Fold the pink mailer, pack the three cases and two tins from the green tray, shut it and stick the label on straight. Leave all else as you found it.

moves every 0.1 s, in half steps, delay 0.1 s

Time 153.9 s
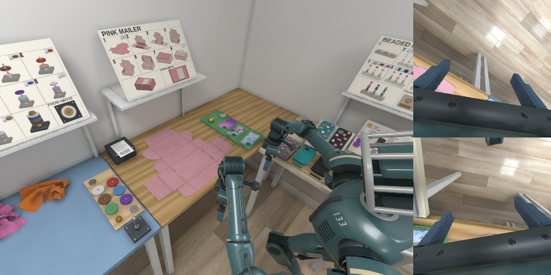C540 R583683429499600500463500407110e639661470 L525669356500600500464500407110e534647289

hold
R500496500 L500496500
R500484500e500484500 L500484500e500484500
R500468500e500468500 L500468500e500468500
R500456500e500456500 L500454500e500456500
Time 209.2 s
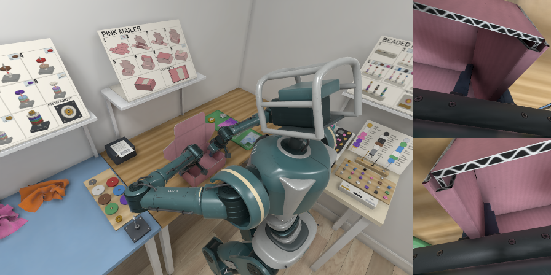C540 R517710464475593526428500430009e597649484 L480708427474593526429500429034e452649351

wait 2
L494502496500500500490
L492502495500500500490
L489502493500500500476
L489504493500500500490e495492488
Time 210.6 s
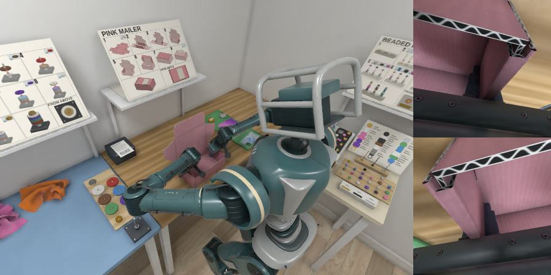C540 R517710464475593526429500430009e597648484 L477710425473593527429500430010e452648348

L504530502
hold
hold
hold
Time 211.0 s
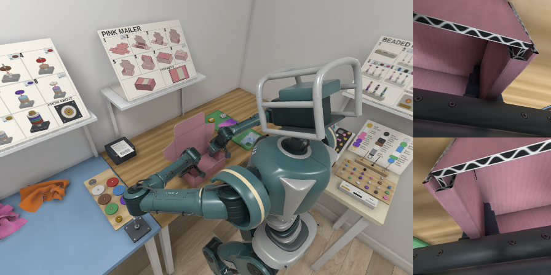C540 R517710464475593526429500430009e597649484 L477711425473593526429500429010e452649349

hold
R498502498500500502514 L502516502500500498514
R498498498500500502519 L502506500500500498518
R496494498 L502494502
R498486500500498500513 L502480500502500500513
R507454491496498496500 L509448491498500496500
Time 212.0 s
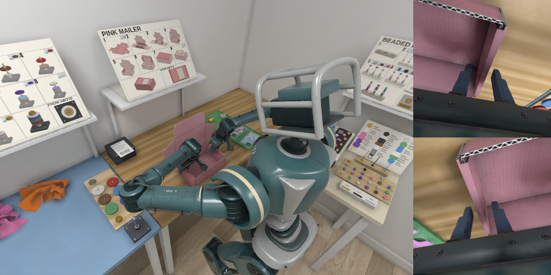C540 R520696461478595521429499430035e598641486 L481696422479595522429500430035e450642348

R587474514491506491506 L472458420478578500503e487460407
R604490523493506492500 L461472407478598502500
R604492525494506494506 L461474405478602502500
R604492525494506494500 L459474405478602504500
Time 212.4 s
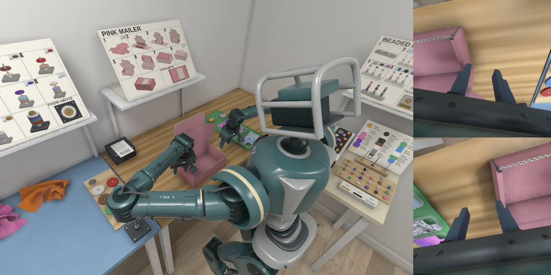C540 R536688462485598516427500432048e612636488 L477685407489598515405494469038e448634332

R604492525493506492506 L462476411478594504500
R604492525491506493500 L476486444484560501500
R604492525491508493507 L490496479494524500505
R604492527494508494500 L498500498
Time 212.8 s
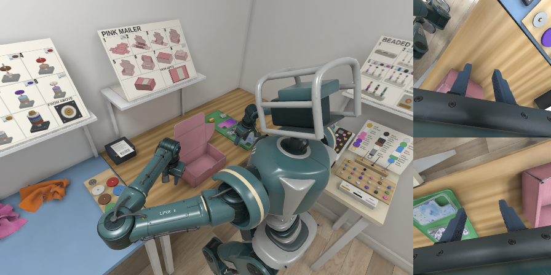C540 R558686468489599511424499435060e636634484 L470680390495600507405493531038e451630315

R604492525494506494506
R604492525493506492500 L500500500498498500497
R602492525493506492506
R602492525493506492500 L500500500500500500500
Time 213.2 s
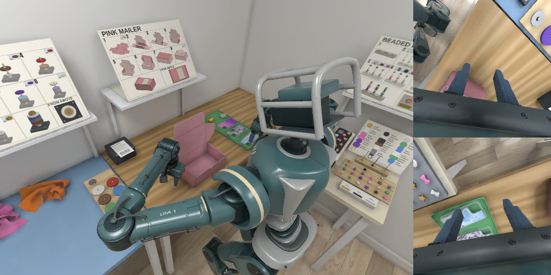C540 R580684473494600506421499439073e659630473 L469680390495600507406493533043e451630315

R604492525493506492506 L500500500
R604490527494506494500
R596492525494506494500e553488428
R559494514
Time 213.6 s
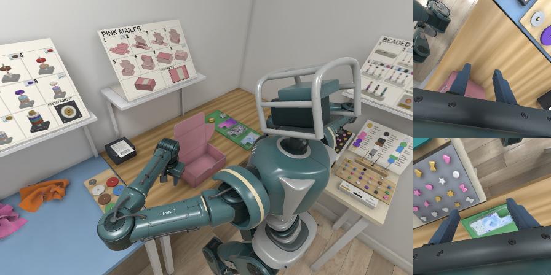C540 R601682478498600501418499442085e675625456 L469680390495600507406493533040e451630315

R520498505
hold
hold
B500500501
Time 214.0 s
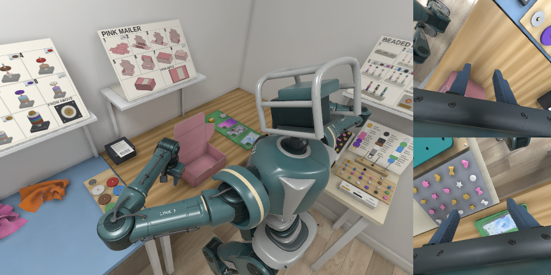C540 R609681480500600500417499444085e679624450 L469680390495600507406493533040e451630315

R500500500 B500500508
B500500520
B500500535
B501500549
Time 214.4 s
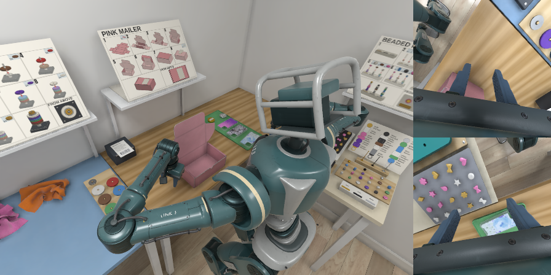C540 R606681481500600500419500441085e677624453 L469680387495600506405493531040e452630311

B501500560
B501500568
B501500573
B501500575
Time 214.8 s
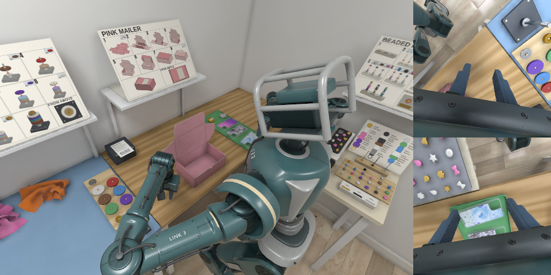C540 R586681484500600500430500429085e660624468 L466680369494600506401493514040e462630292

B501500574
B501500569
B501500561
B500500551
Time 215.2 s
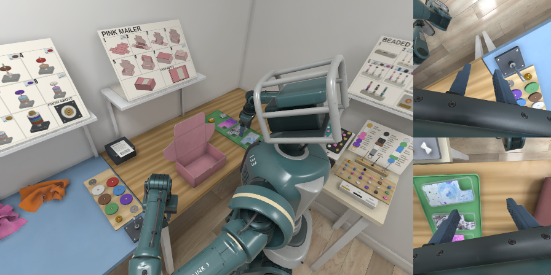C540 R563681484500600500445500417085e636624484 L467680348493600504400493495040e480630269

B500500538
B500500524
hold
hold
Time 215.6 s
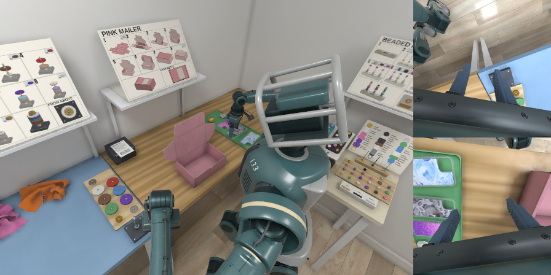C540 R546681481500600500457500410085e621624490 L470680333492600503402493481040e492630258

hold
hold
hold
R515512539500466500500
